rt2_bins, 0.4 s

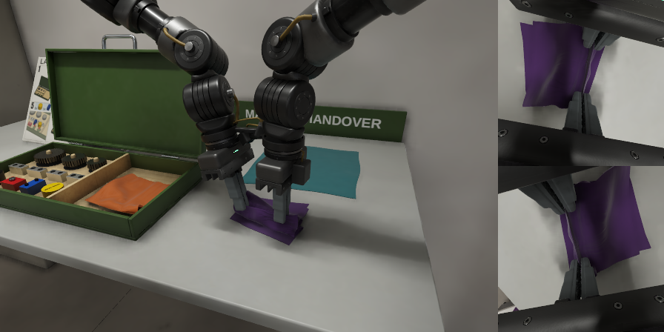R 417 -43 42, 0 0 -100, 100 9 0, 4. L 408 43 41, 3 -28 -96, -100 -9 0, 2. Base. Camera -8 -280 367, 73 53 -42, 58 -82 -2

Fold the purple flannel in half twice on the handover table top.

0 134 129 127 128 128 128 241 134 128 127 128 128 128 254 128 128 128
